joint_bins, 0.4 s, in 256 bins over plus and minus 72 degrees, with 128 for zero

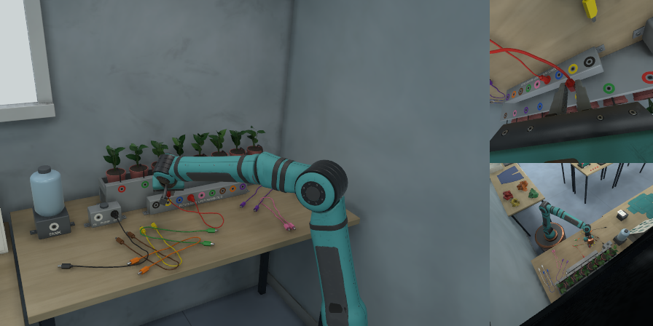R joints -19 11 94 -40 53 68, 850 149 124, 56 -34 -75, 51 86 -1, 16. Camera -440 917 910, 68 -61 -40, -65 -76 5

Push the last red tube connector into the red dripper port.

124 139 111 142 123 102 1
